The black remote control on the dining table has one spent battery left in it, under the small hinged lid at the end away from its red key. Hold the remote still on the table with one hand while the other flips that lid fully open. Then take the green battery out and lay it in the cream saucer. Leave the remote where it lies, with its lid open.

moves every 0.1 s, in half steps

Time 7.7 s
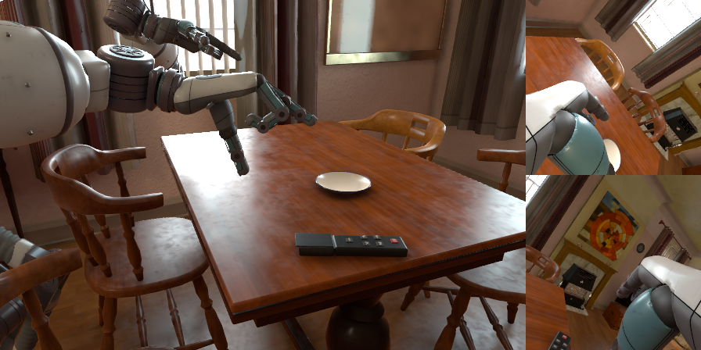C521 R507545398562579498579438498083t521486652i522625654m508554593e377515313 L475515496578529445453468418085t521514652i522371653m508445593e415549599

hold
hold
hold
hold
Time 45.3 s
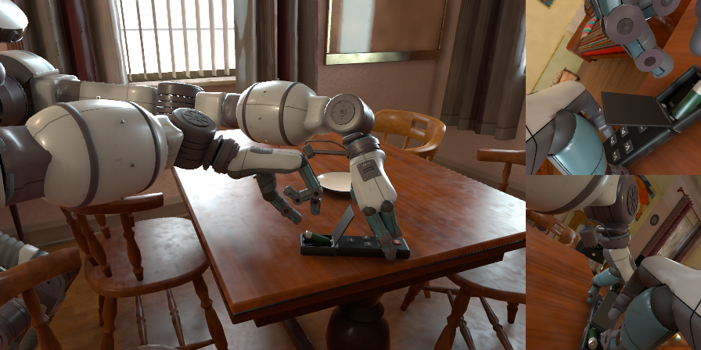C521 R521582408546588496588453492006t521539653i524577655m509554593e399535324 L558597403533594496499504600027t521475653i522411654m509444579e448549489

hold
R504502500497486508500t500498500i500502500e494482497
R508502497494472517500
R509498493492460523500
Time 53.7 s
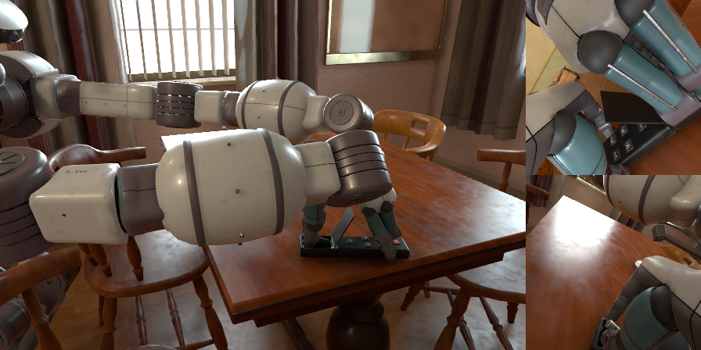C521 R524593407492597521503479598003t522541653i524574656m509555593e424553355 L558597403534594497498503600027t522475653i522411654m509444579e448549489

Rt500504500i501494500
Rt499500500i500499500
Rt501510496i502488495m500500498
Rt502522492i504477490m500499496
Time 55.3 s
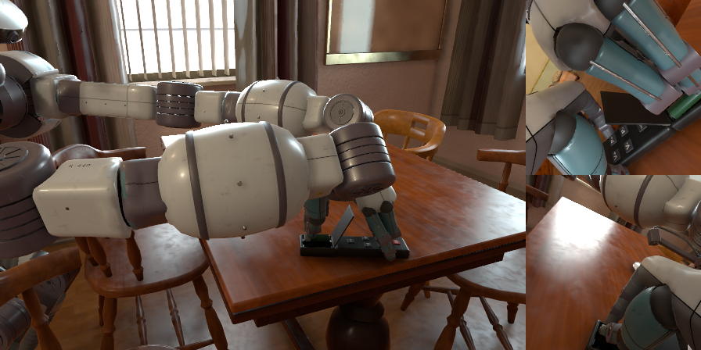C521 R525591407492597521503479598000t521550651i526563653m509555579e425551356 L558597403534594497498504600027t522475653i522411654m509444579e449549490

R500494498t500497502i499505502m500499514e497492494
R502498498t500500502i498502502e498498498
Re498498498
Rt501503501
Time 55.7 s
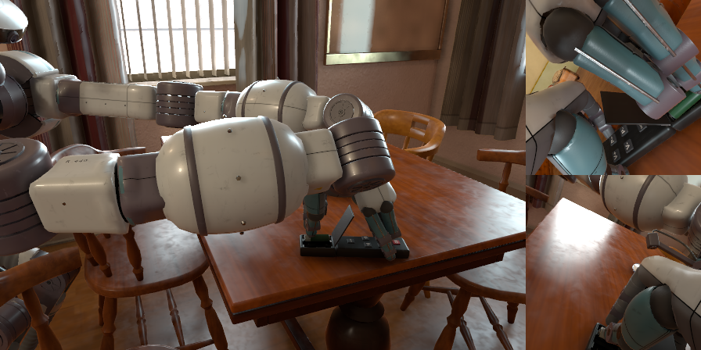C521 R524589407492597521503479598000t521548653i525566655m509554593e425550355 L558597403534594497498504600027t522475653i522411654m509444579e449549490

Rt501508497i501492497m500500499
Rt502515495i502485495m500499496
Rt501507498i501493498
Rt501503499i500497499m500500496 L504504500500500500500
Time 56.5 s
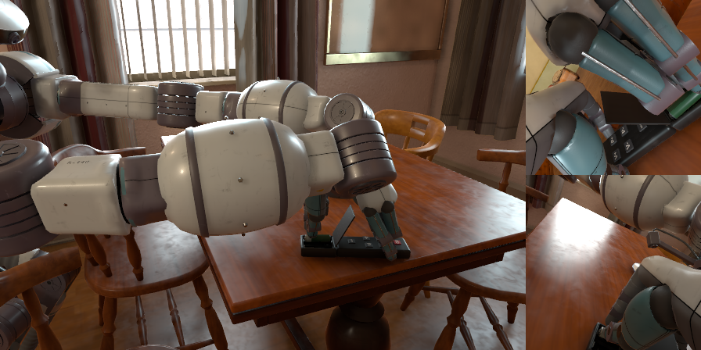C521 R525589407491597521503479598000t520549653i525565655m509554585e425550355 L558597403534594497498504600027t522475653i522411654m509444579e449549490

hold
R500502500502502498500t501499499i500501500m500500502 L500508500
R500502498504506496500t501493500i499508501m500500506 L500510500
R500502496504508496500t501489500i498514501m500500507 L500512500
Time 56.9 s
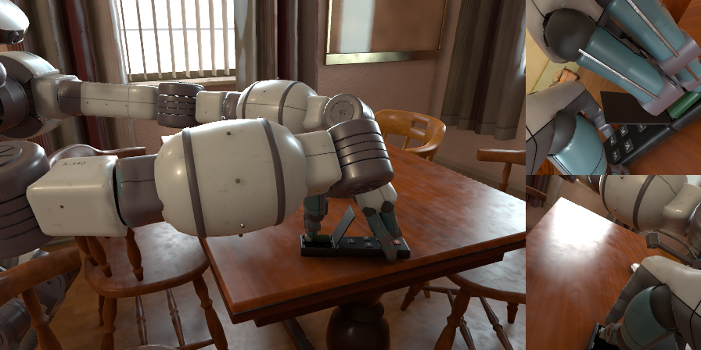C521 R525589407493597522505478597000t521547653i525567655m509554587e424551353 L558597403534594497498504600027t522475653i522411654m509444579e449549490

R502504496504508496500i498512500m500500506 L500514500
R502504500504506496500i499506499 L500516500
R502504498506508495500 L502518500
R502502498506508495500
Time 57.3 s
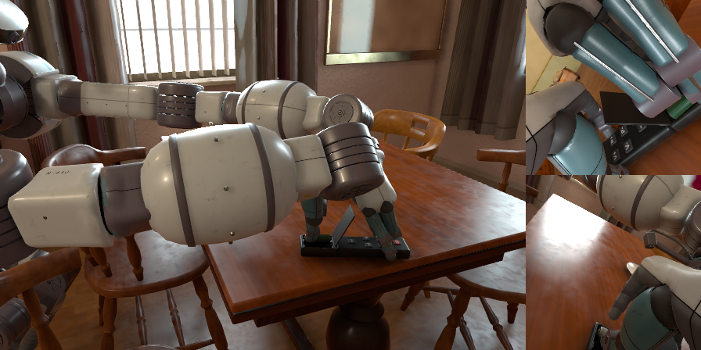C521 R525589407497597525509476597008t522538653i524578655m509554593e421552349 L558597403534594497498504600027t521475653i522411654m509444579e449549490

R502504498506508495500
R504510500 L502518500
R502516500
R504520502
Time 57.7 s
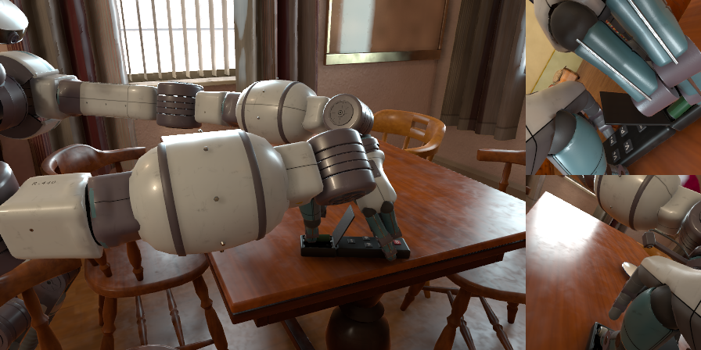C521 R525590407500596527512473596008t522538653i524578655m509554593e419554346 L558597403534594497498503600027t521475653i522411654m509444579e449549490

R502520500
R502518500
R502512500
hold
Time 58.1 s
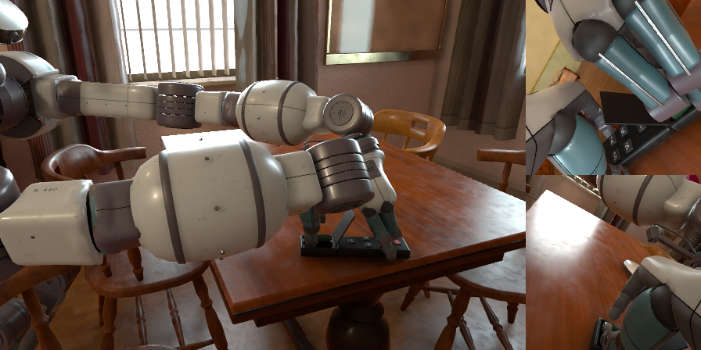C521 R525593407500596527512473596008t522538653i524578655m509554593e419556346 L558597403534594498498503600027t521475653i522411654m509444579e449549490

R504504500
hold
hold
R502506500498500500500
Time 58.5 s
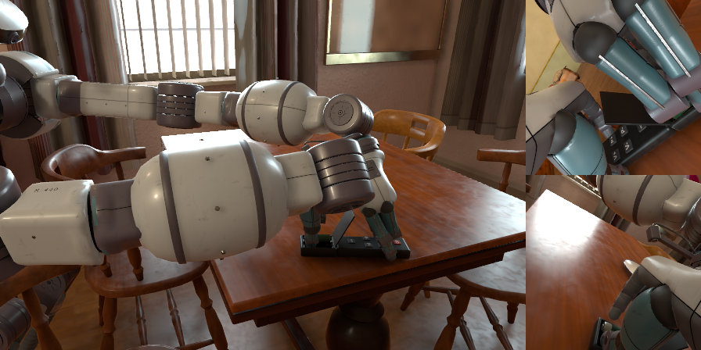C521 R525593407500596527512473596008t522538653i524578655m509554593e419556346 L558597403534594497498503600027t521475653i522411654m509444579e449549490

R502506500496500500500t500504500i500497500
R504506498494500501500
Ri500497500
Rt499503500i500497500
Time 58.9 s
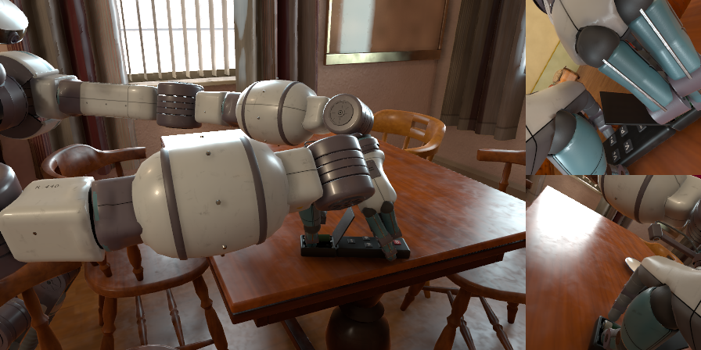C521 R525593407500597524512476596003t522541653i524576655m509554593e419555346 L558597403534594497498503600027t521475653i522411654m509444579e449549490

Rt499503500i500497500
Rt500498500i501496500
Ri500496500
Ri500495500
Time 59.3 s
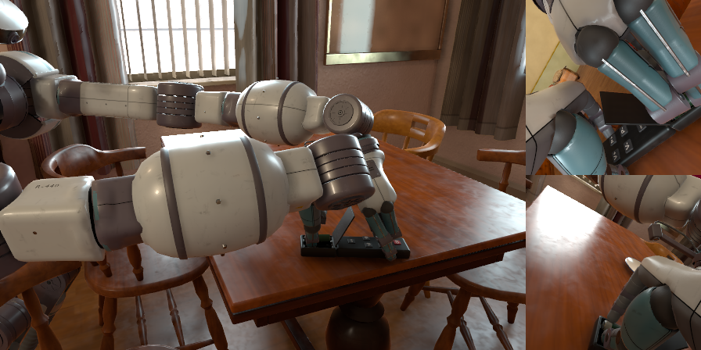C521 R525593407500597524512476596002t521541653i524572655m509554593e419555346 L558597403534594497498503600027t521475653i522411654m509444579e449549490

R502506500i500497500
R502506500498500500500t500503500i500497499m500500499
Rt500506499i501495498m500499496
hold
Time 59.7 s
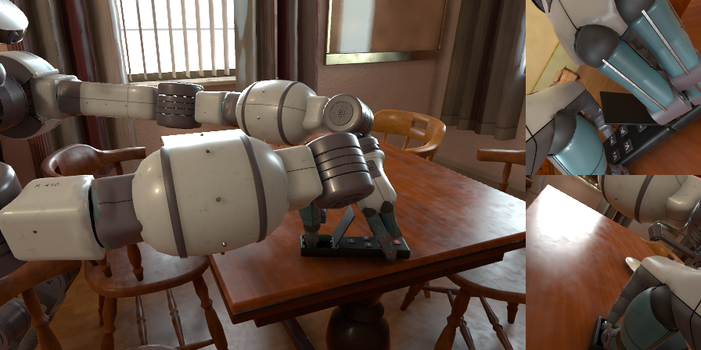C521 R525593407501597523512477597001t521542653i524571655m509554591e419555346 L558597403534594497498503600027t521475653i522411654m509444579e449549490

Rt500506499i501494498m500500496
R502502500m500500496
R502498500m500500496
R502494500m500500496
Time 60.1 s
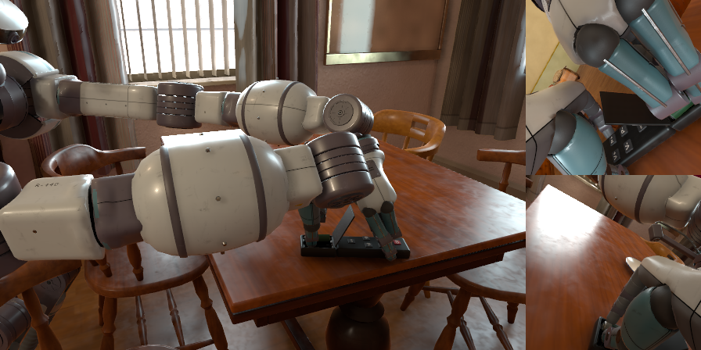C521 R525593407501597523512477597000t521542653i524570655m509554586e419555346 L558597403534594497498503600027t521475653i522411654m509444579e449549490

R500492500m500500496
R498494500e497488494
R498496500t501503499m500501497
R496496500i500499500
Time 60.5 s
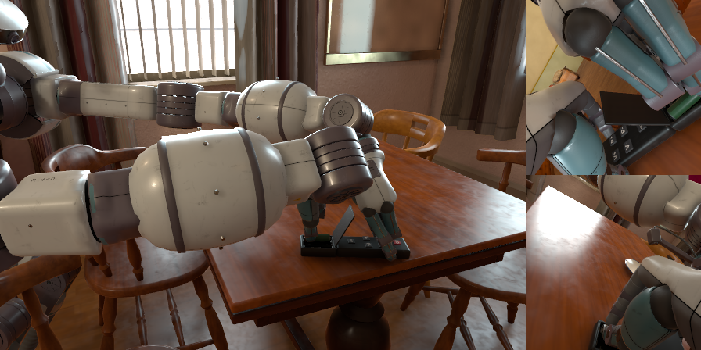C521 R524591407501597523512477597000t521547652i525565653m509554582e418553345 L558597403534594497498503600027t521475653i522411654m509444579e449549490

R496498500
R498500498
Rt500499501i500502501m500499512
Rt500501502i500500502
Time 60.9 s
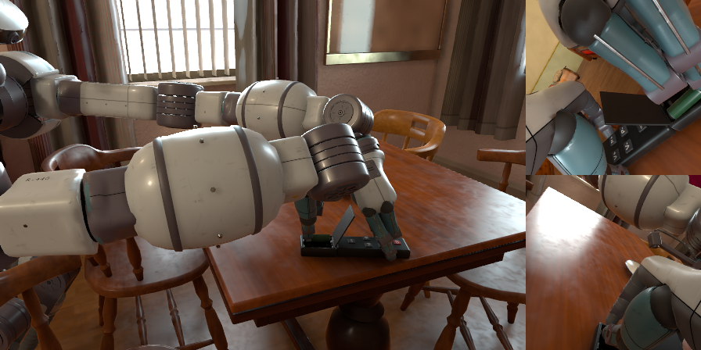C521 R523590407501597523512477597000t522547652i525566654m509554584e418553344 L558597403534594497498503600027t521475653i522411654m509444579e449549490

Rt500502501
R502502500t500498500i499505500
R500494500498498500500t500493500i498512501
R498486498494496501500t500490500i498513500
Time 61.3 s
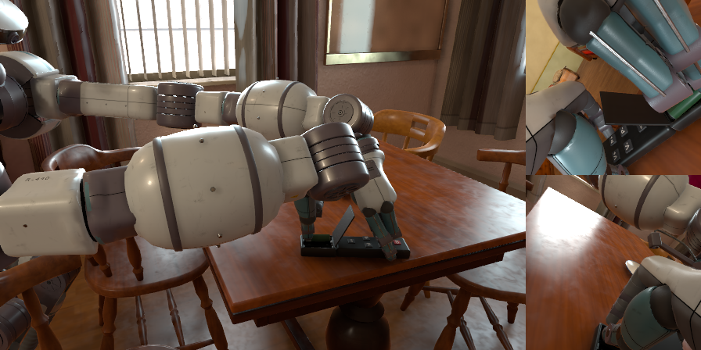C521 R523590407500597523512477597000t522545653i524571656m509554592e418552344 L558597403534594497498503600027t521475653i522411654m509444579e449549490

R491482495490492499500t500489500i499511499
R487484489488492499500t500489500i499509499
R483490488490494499500t500491500i499508499
R485494489492494499500
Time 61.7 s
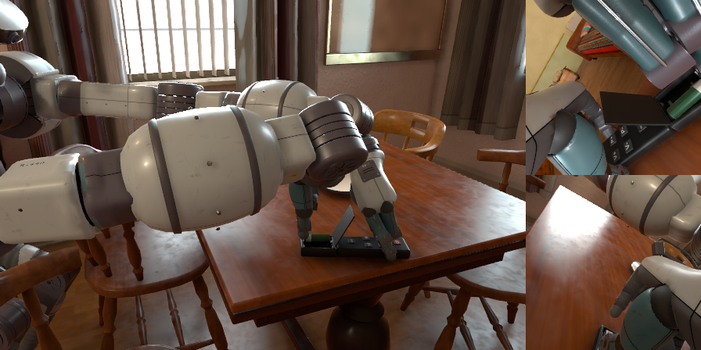C521 R520586405501599516507484598017t521532653i523584655m509554593e417549343 L558597403534594497498503600027t521475653i522411654m509444579e449549490

hold
R500502498
hold
hold
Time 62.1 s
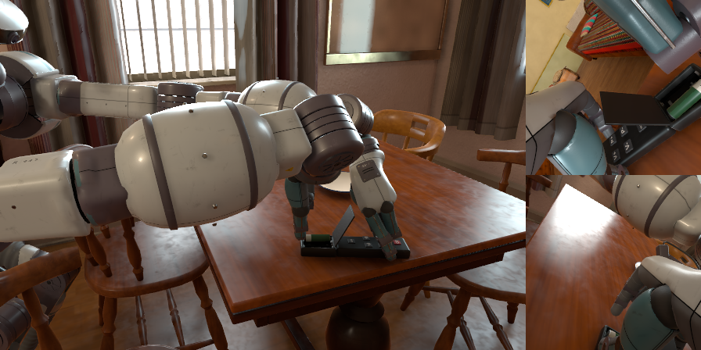C521 R519585405501599514505486599021t521529653i522587654m509554593e417548342 L558597403534594497498503600027t521475653i522411654m509444579e449549490

Rt500499500i500502501
Rt500490502i499513502
Rt500475502i499528501
Rt500466500i499532499
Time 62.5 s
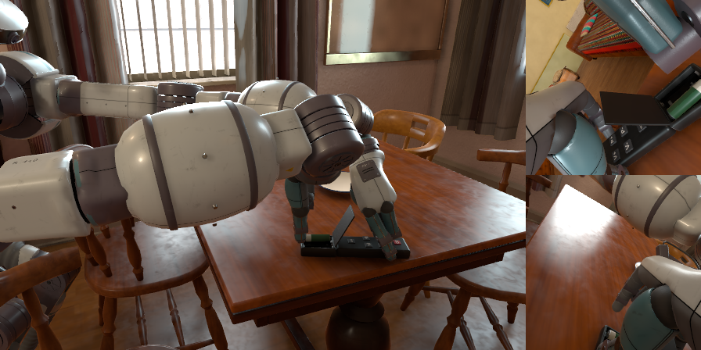C521 R519585405501599514505486599039t521518655i521601657m509554593e417548342 L558597403534594497498503600027t521475653i522411654m509444579e449549490

Rt501472498i500527497
Rt500481496i500515496
hold
hold
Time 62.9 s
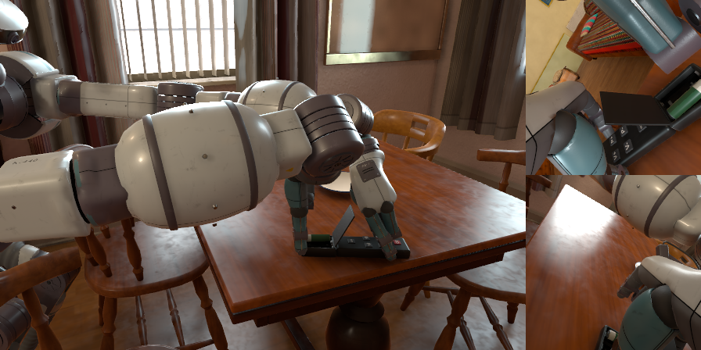C521 R519585405501599514505486599080t522488652i521625654m509554593e417548342 L558597403534594497498503600027t521475653i522411654m509444579e449549490

hold
Rt500499500
hold
hold
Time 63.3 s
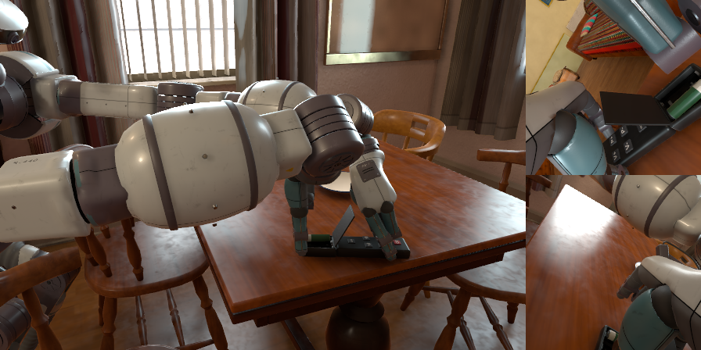C521 R519585405501599514505486599083t521486652i521624654m509554593e417548342 L558597403534594497498503600027t521475653i522411654m509444579e449549490

hold
hold
hold
hold
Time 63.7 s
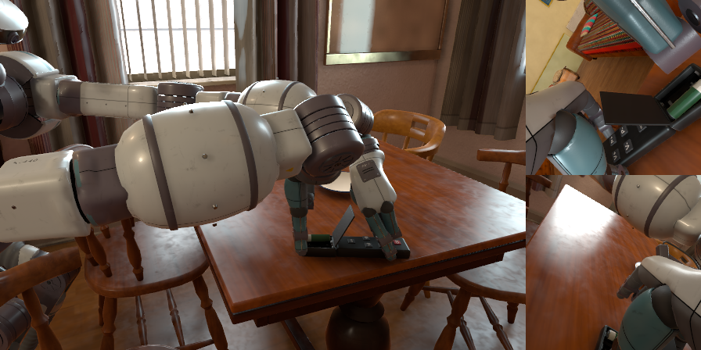C521 R519585405501599514505486599082t521486652i521624654m509554593e417548342 L558597403534594497498503600027t521475653i522411654m509444579e449549490

hold
hold
hold
hold
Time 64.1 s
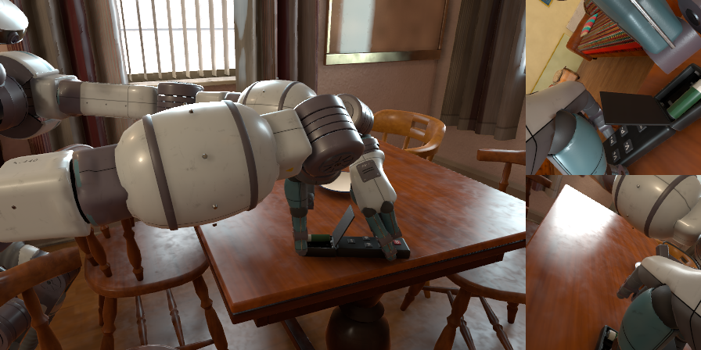C521 R519585405501599514505486599082t521486652i521624654m509554593e417548342 L558597403534594497498503600027t521475653i522411654m509444579e449549490

hold
hold
hold
hold
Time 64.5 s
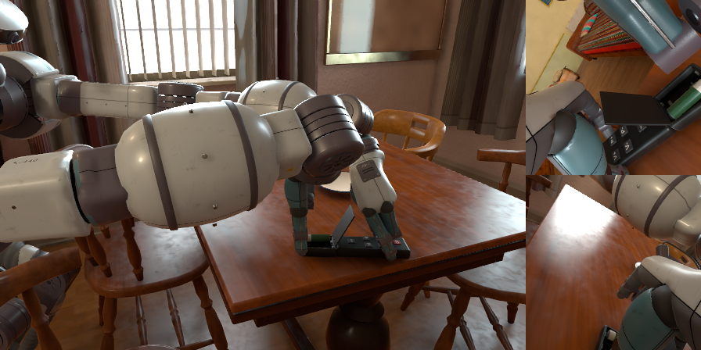C521 R519585405501599514505486599082t521486652i521624654m509554593e417548342 L558597403534594497498503600027t521475653i522411654m509444579e449549490

hold
hold
hold
hold
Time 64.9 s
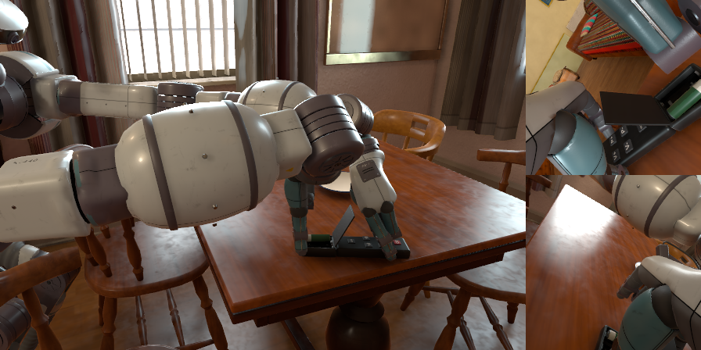C521 R519585405501599514505486599082t521486652i521624654m509554593e417548342 L558597403534594497498503600027t521475653i522411654m509444579e449549490

hold
hold
hold
hold
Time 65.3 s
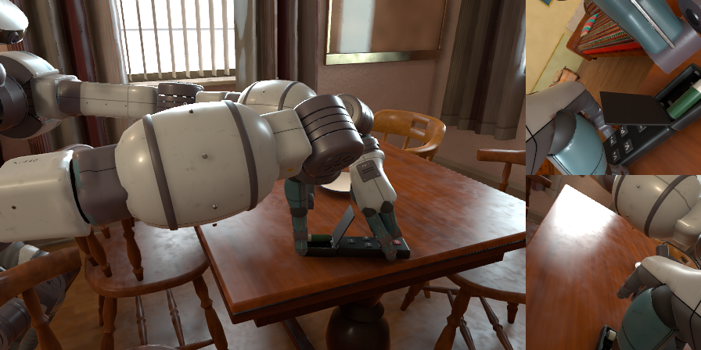C521 R519585405501599514505486599082t521486652i521624654m509554593e417548342 L558597403534594497498503600027t521475653i522411654m509444579e449549490

hold
hold
hold
hold
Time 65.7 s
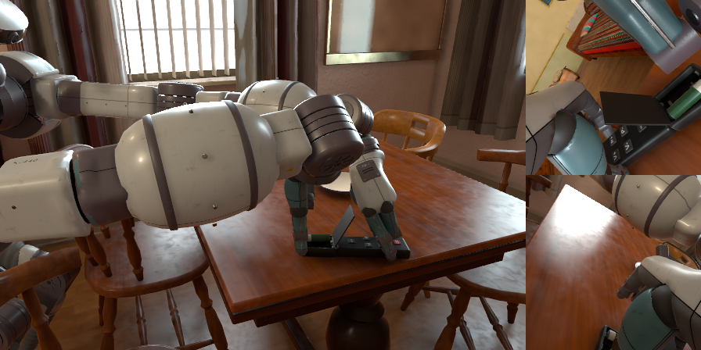C521 R519585405501599514505486599082t521486652i521624654m509554593e417548342 L558597403534594497498503600027t521475653i522411654m509444579e449549490

hold
hold
hold
hold
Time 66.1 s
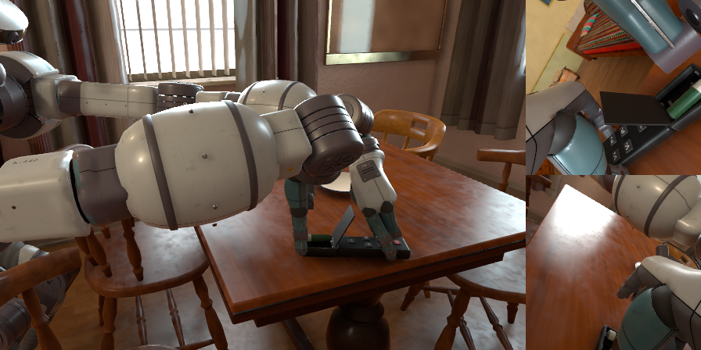C521 R519585405501599514505486599082t521486652i521624654m509554593e417548342 L558597403534594497498503600027t521475653i522411654m509444579e449549490

hold
hold
hold
hold
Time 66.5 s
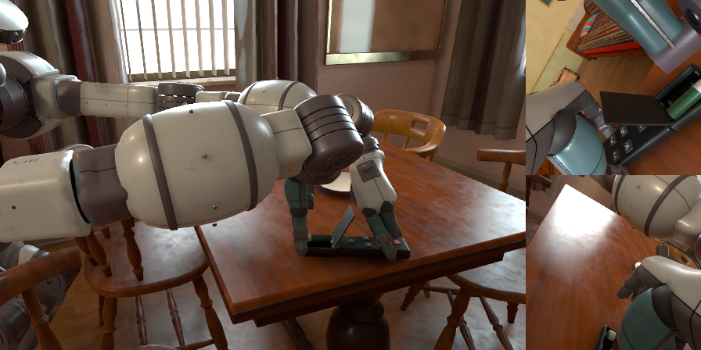C521 R519585405501599514505486599082t521486652i521624654m509554593e417548342 L558597403534594497498503600027t521475653i522411654m509444579e449549490

hold
hold
hold
hold
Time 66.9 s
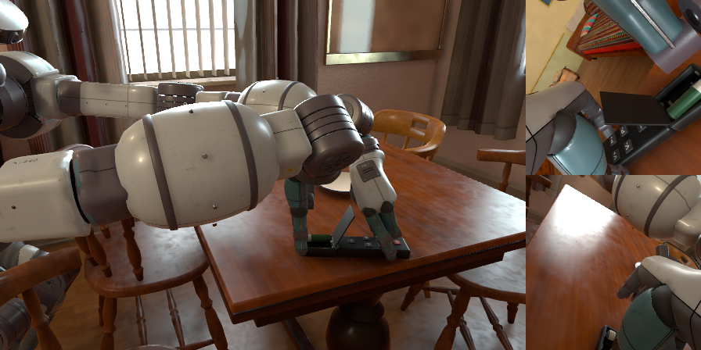C521 R519585405501599514505486599082t521486652i521624654m509554593e417548342 L558597403534594497498503600027t521475653i522411654m509444579e449549490

hold
hold
hold
hold
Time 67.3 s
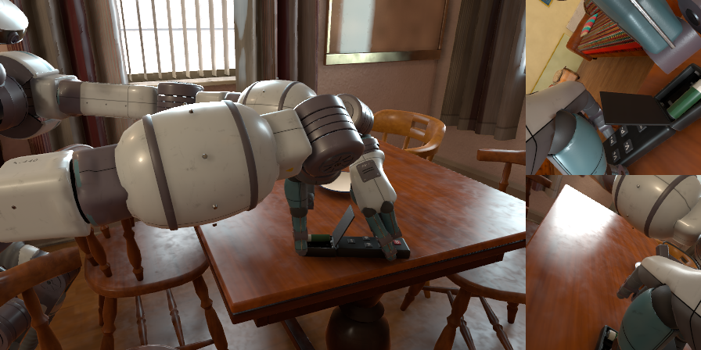C521 R519585405501599514505486599082t521486652i521624654m509554593e417548342 L558597403534594497498503600027t521475653i522411654m509444579e449549490

hold
hold
hold
hold
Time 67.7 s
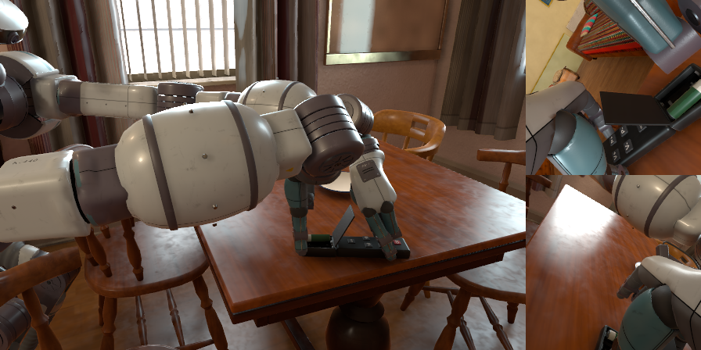C521 R519585405501599514505486599082t521486652i521624654m509554593e417548342 L558597403534594497498503600027t521475653i522411654m509444579e449549490

hold
hold
hold
hold
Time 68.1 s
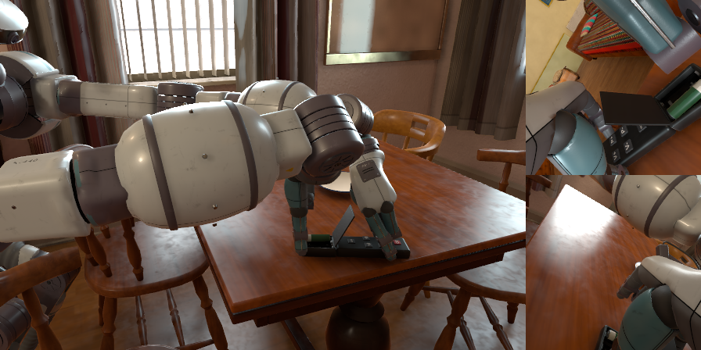C521 R519585405501599514505486599082t521486652i521624654m509554593e417548342 L558597403534594497498503600027t521475653i522411654m509444579e449549490

hold
hold
hold
hold
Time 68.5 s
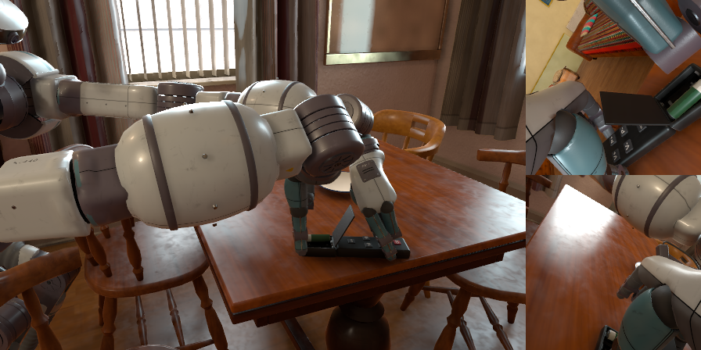C521 R519585405501599514505486599082t521486652i521624654m509554593e417548342 L558597403534594497498503600027t521475653i522411654m509444579e449549490

Lt505469492
hold
hold
hold
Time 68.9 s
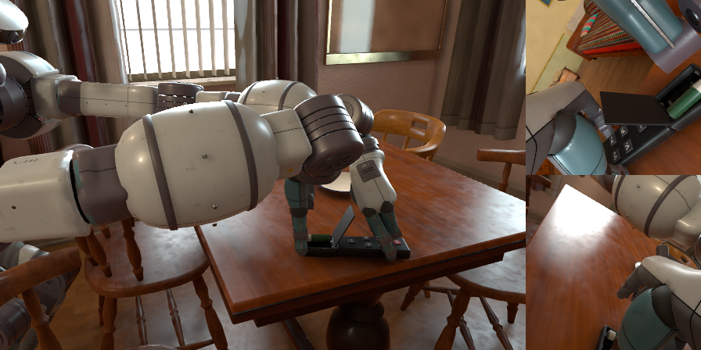C521 R519585405501599514505486599082t521486652i521624654m509554593e417548342 L558597403534594497498503600027t521475653i522411654m509444579e449549490

hold
hold
hold
hold
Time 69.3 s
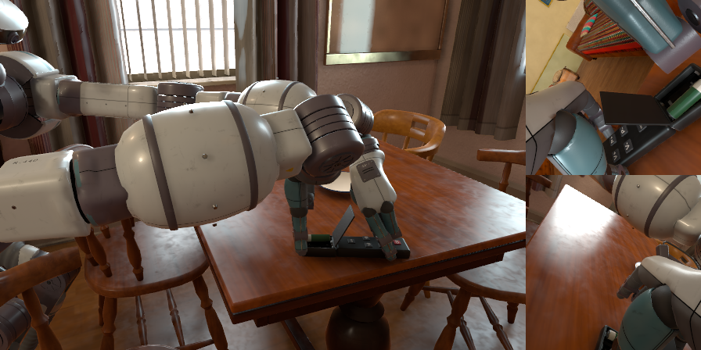C521 R519585405501599514505486599082t521486652i521624654m509554593e417548342 L558597403534594497498503600027t521475653i522411654m509444579e449549490

hold
hold
hold
hold
